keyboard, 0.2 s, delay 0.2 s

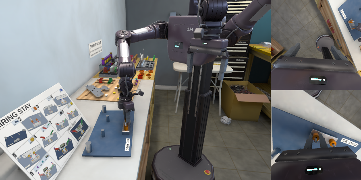R -56 530 848, 0 100 0, 42 0 -91, 23. L 246 193 615, 0 100 0, -67 0 74, 110. Base. Camera 1441, -1 39 92, 100 2 0

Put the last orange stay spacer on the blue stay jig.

R> z10
